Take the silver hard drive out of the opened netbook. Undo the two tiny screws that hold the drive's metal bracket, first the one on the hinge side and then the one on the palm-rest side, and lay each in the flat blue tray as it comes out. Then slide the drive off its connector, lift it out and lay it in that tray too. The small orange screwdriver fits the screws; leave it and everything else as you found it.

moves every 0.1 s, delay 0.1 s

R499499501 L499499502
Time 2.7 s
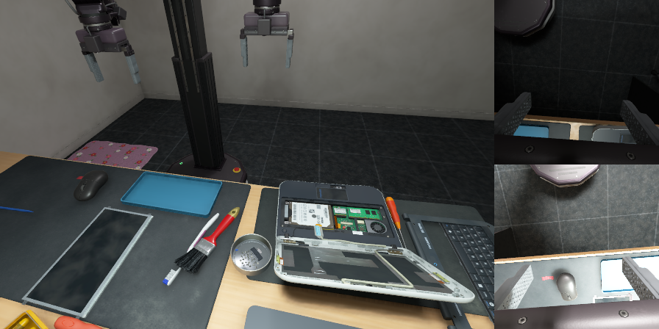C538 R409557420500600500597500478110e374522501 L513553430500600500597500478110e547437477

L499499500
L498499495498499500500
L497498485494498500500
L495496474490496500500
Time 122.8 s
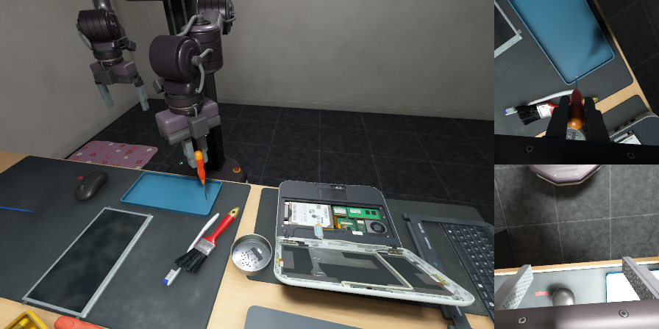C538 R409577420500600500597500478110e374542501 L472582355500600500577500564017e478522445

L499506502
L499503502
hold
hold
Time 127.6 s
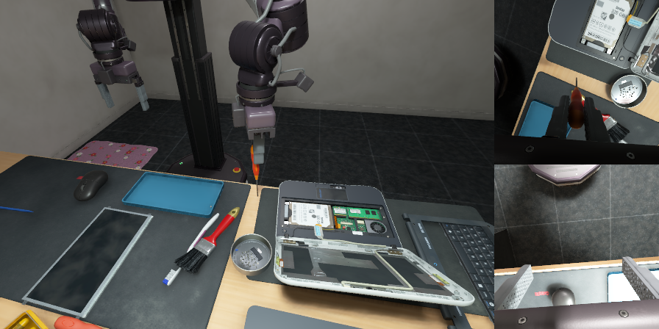C538 R409577420500600500597500478110e374542501 L506577353500600500503500400017e498498434

L519498503499549499500e505498501
L519498503499549499500e504499501
L518498504500549500500e504496500
L517498504500547500500e503499501
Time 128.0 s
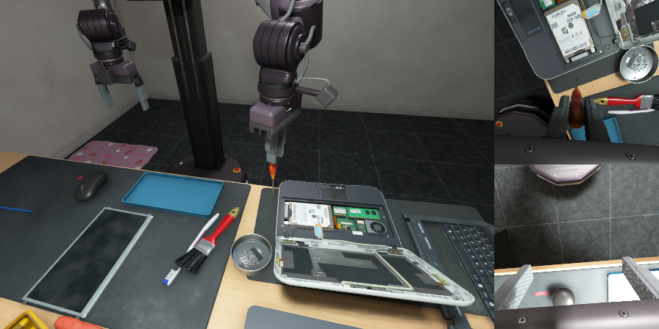C538 R409577420500600500597500478110e374542501 L515577353500600500434500425017e501497434

L516498503500544499500e503503503
L513498503499535499500e502505503
L508498503499523500500e501502501
L504500503500495500500e497508503
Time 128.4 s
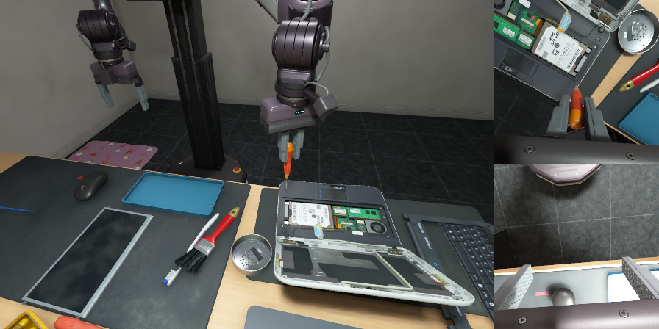C538 R409577420500600500597500478110e374542501 L522577352500600500404500474017e503498435

L500502503500466500500e494515504
L498504504500452500500
L498504504500450499500
L499503503500449499500
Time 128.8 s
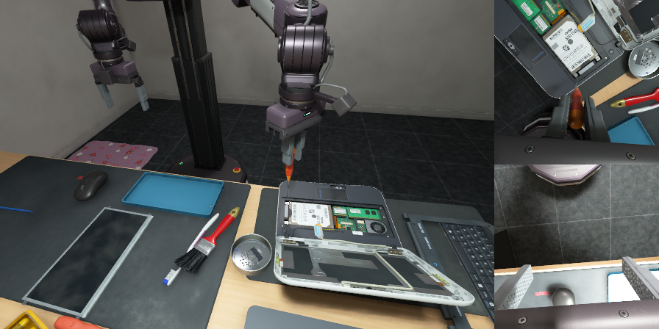C538 R409577420500600500597500478110e374542501 L523579353500600500428500430017e502504437

L499503503500449500500
L499503504500450500500
L498504504500450500500
L498502503500449499500
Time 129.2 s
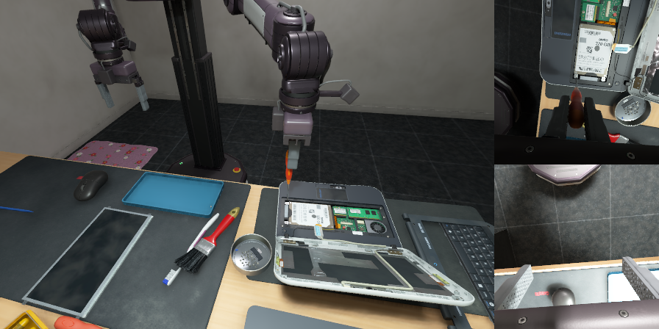C538 R409577420500600500597500478110e374542501 L523581353499600500498500400017e498509439

L499499503500451499500
L499498503500467500500
hold
hold
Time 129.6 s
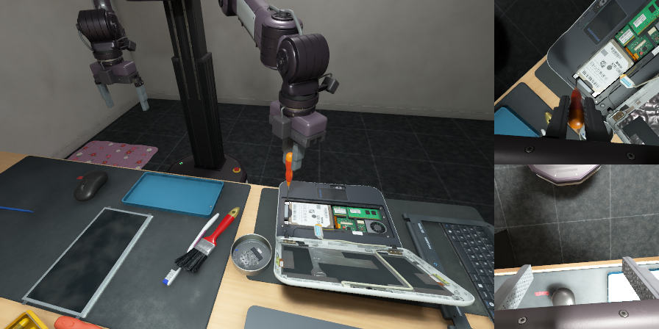C538 R409577420500600500597500478110e374542501 L523582353499600500554500416017e495510438

hold
hold
L498497503
L497497504
hold
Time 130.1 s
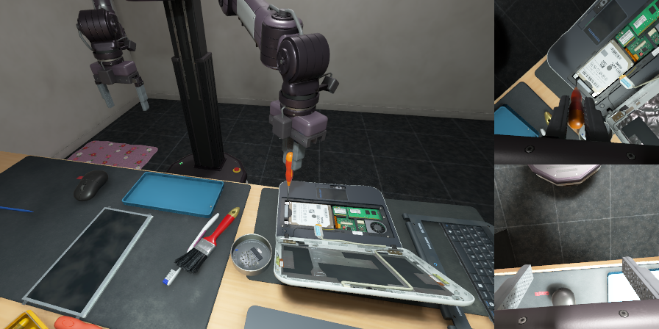C538 R409577420500600500597500478110e374542501 L523582353500600500554500416017e495509438

hold
L499498503
hold
L499499503
L499502503
L499504503
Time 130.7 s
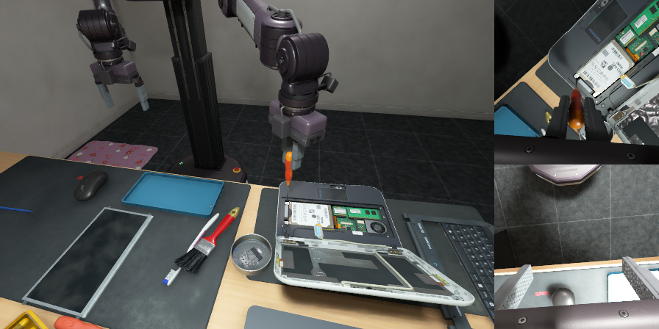C538 R409577420500600500597500478110e374542501 L523582353500600500553500415017e495510439

L499503503
L499501503499494499500
L499502503499482499500
L499502502500470500500
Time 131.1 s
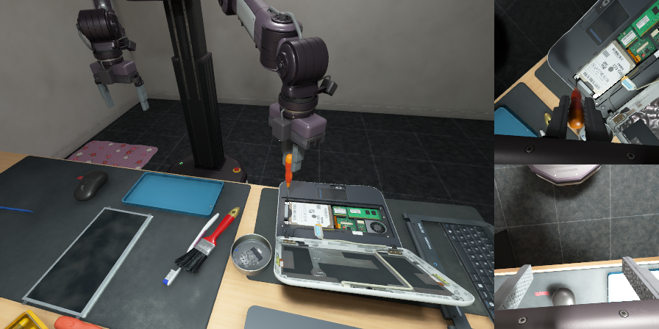C538 R409577420500600500597500478110e374542501 L523583353500600500556500417017e495509438

L498502502500462500500e496483489
L498502503500456500500
L498502503500451500500e498488493
L499502504500448500500e500494497
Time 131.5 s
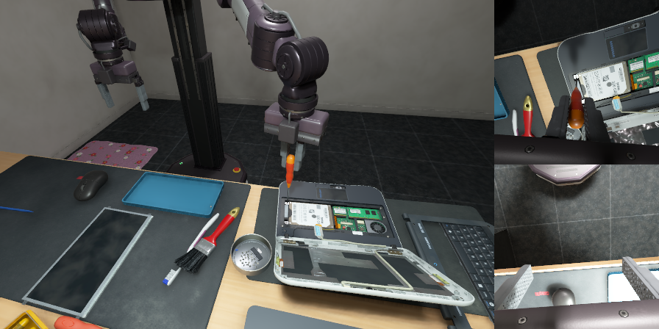C538 R409577420500600500597500478110e374542501 L523583353500600500591500458017e493504435

L499502504500446500500e500497499
L499502504500445500500e500499500
L498501504500445500500e500499500
L498501504500445500500e500498499
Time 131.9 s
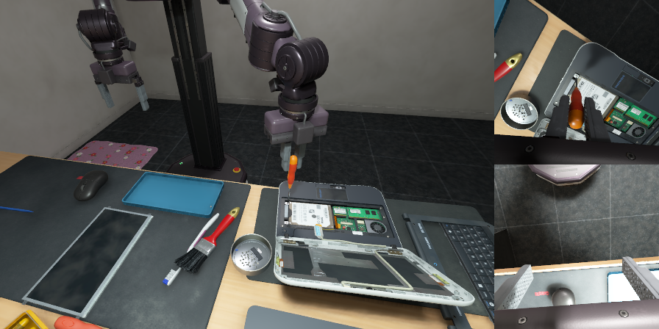C538 R409577420500600500597500478110e374542501 L523584353500600500593500537017e493503434

L498501505500445500500e500499500
L498501505500445500500e501499499
L498501505500445500500e500497498
L498501504501445501500e502497500
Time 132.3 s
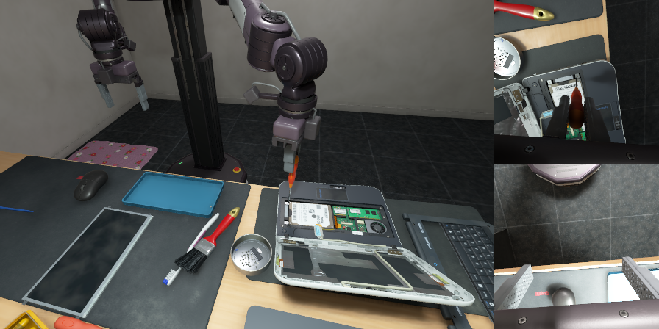C538 R409577420500600500597500478110e374542501 L523584353500600499536501593017e493504434

L498501504501445501500e503497500
L498501505500445500500e501498499
L498501505500445500500e500498499
L498501504500445500500e502499500
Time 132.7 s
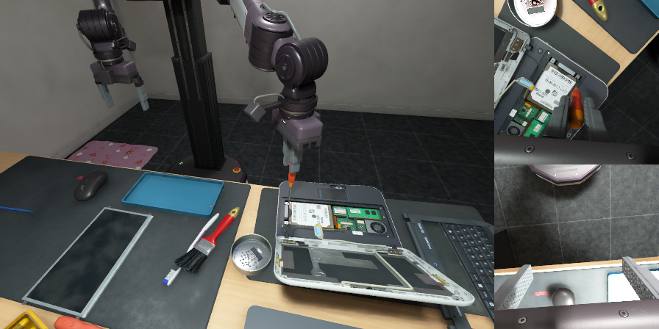C538 R409577420500600500597500478110e374542501 L523584353500600499455501589017e493503434

L498501504500445501500e502498499
L498501505500445501500e502497498
L498501504500445501500e502496498
L498501504500445501500e502494498
